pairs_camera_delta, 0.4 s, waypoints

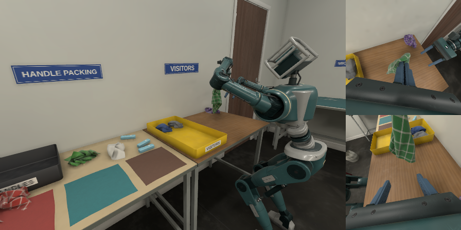R 517 -166 1424, -59 76 -26, -62 -22 75, 71. L 376 -270 1265, -1 47 88, 100 -3 3, 2. Base. Camera 1287, -2 -95 -30

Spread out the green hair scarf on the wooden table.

R: position x=-1 y=+5 z=-2 | L: position x=-5 y=-1 z=+0 rotation rx=+0.2 ry=+11.6 rz=+3.7 grip=+3
